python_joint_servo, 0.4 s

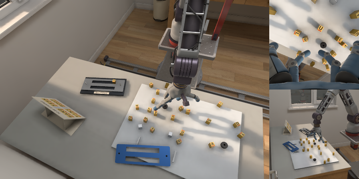R joints -10 29 116 -1 36 67, 772 84 85, 0 -1 -100, 56 -83 1, 126, tips 18 -98 131, 18 104 128, -18 20 147, -18 -19 147. Torso joints 386. Camera 1184 109 758, -50 -29 -82, -39 92 -8
arm.servo_j([-0.177, 0.501, 2.020, -0.014, 0.624, 1.163])
arm.gripper.move(0.126)
arm.move_thumb(0.018, -0.098, 0.131)
arm.move_index(0.018, 0.104, 0.128)
arm.move_middle(-0.018, 0.020, 0.147)
arm.move_ring(-0.018, -0.019, 0.147)
torso.move(0.386)

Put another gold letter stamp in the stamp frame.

arm.servo_j([-0.273, 0.557, 1.986, -0.013, 0.604, 1.015])
arm.move_index(0.018, 0.104, 0.129)
